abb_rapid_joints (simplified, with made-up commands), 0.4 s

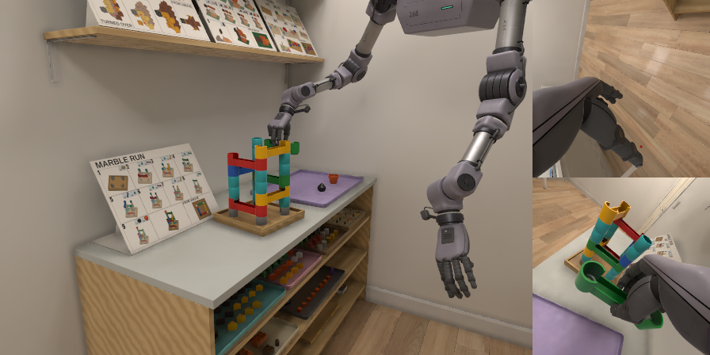R joints -21 41 99 56 -41 -27, 361 -443 978, 0 0 -100, 91 41 0, 22, tips 15 27 124, 22 64 125, 5 64 125, -12 43 55, -28 40 51. L joints 9 9 38 147 37 -152, 323 352 746, -40 37 -84, -91 -28 31, 96, tips 15 12 123, 26 -105 124, 5 -106 125, -16 -106 122, -40 -102 103. Torso joints 720. Base. Camera 1189 841 1224, -49 -84 -24, -86 51 0
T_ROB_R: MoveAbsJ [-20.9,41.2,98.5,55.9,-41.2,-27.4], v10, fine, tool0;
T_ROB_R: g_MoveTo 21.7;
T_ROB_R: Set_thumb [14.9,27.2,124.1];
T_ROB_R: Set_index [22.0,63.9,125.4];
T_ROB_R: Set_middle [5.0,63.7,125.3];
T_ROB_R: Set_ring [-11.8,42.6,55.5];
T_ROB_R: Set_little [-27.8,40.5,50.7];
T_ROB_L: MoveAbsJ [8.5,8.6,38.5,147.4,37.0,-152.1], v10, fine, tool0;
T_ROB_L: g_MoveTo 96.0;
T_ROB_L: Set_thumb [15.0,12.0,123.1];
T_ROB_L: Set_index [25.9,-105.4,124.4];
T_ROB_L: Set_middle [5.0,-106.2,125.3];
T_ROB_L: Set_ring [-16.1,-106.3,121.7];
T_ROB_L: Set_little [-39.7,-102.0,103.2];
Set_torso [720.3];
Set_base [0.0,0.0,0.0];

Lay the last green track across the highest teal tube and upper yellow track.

T_ROB_R: MoveAbsJ [-17.2,38.1,103.1,48.5,-47.6,-20.9], v150, fine, tool0;
T_ROB_R: g_MoveTo 7.0;
T_ROB_R: Set_thumb [17.0,46.4,118.6];
T_ROB_R: Set_index [21.0,53.2,122.2];
T_ROB_R: Set_middle [5.0,54.9,121.6];
T_ROB_R: Set_ring [-11.6,42.2,55.7];
T_ROB_R: Set_little [-27.5,40.2,50.9];
T_ROB_L: MoveAbsJ [8.5,8.7,38.5,147.5,37.0,-152.1], v10, fine, tool0;
Set_base [0.1,0.1,0.0];
